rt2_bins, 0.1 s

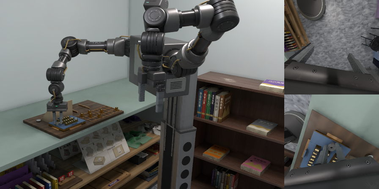R 520 -315 58, 0 0 -100, 92 -40 0, 24. L 383 504 420, 0 0 -100, 0 100 0, 110. Base. Camera 888 1362 762, -46 -84 -30, -88 47 4

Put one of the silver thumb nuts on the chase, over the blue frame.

0 128 128 128 128 128 90 201 128 128 128 128 128 128 0 128 128 128
